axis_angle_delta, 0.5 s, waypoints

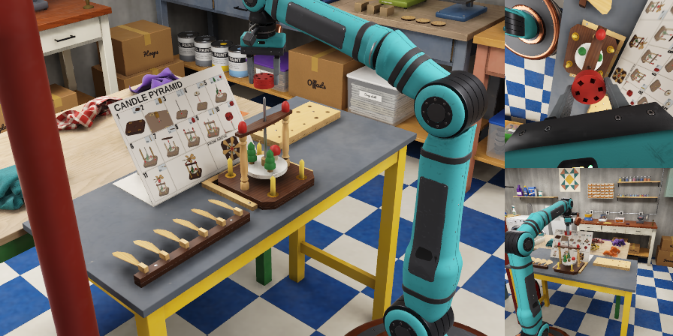R 582 -4 323, 0 0 -100, 85 52 0, 55. Base. Camera -463 1129 904, 61 -63 -48, -73 -68 -3

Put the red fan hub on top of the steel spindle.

position: 0.0 0.0 -4.1; rotation: 0.68 -0.53 -0.50 0.3; gripper: 4.5
base: 0.0 0.0 0.0
